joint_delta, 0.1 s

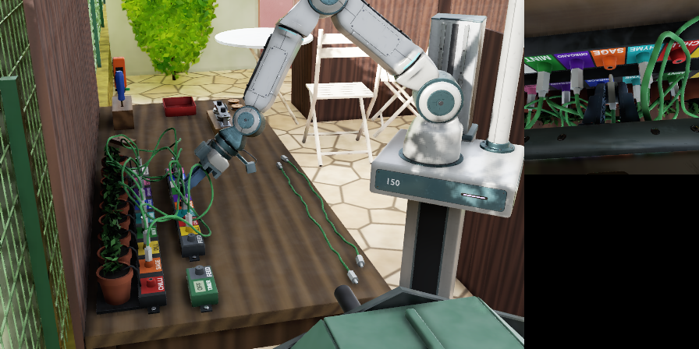R joints 71 45 22 110 22 -21 -33, 443 -516 80, 45 -57 -69, 79 62 1, 15. Torso joints 562. Base. Camera 1598 256 699, -83 -40 -39, -44 90 0

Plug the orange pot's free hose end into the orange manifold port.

R500501499499500500500485 B500500500
